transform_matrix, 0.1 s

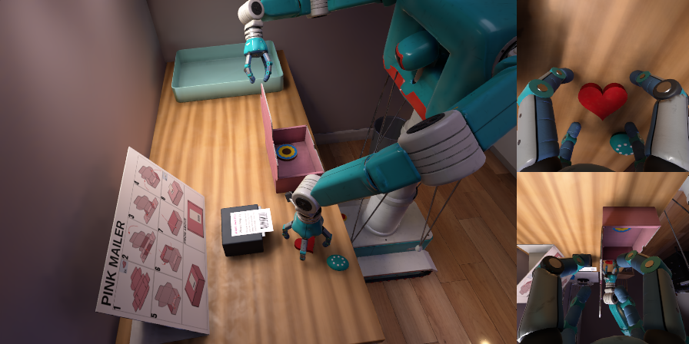R 547 -176 237, -3 64 -77, -73 51 45, 49, tips 0 -31 124, 32 0 123, 0 32 124, -32 0 123. L 474 342 25, -1 1 -100, -35 -94 0, 90, tips 0 51 123, 54 0 124, 0 -53 123, -53 0 123. Base. Camera 605 751 795, -2 -66 -75, -99 9 -6
right matrix: -0.680 -0.733 -0.028 0.547 -0.577 0.511 0.637 -0.176 -0.452 0.449 -0.770 0.237; gripper: 0.049; thumb: 0.000 -0.031 0.124; index: 0.032 0.000 0.123; middle: 0.000 0.032 0.124; ring: -0.032 0.000 0.123
left matrix: 0.936 -0.353 -0.009 0.474 -0.353 -0.936 0.005 0.342 -0.011 -0.001 -1.000 0.025; gripper: 0.090; thumb: 0.000 0.051 0.123; index: 0.054 0.000 0.124; middle: 0.000 -0.053 0.123; ring: -0.053 0.000 0.123
base: 0.000 0.000 0.000

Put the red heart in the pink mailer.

right gripper: 0.050; ring: -0.031 0.000 0.123
left matrix: 0.935 -0.353 -0.006 0.474 -0.353 -0.935 0.005 0.342 -0.007 -0.003 -1.000 0.011; gripper: 0.077; thumb: 0.000 0.047 0.123; index: 0.043 0.000 0.124; middle: 0.000 -0.041 0.123; ring: -0.041 0.000 0.123
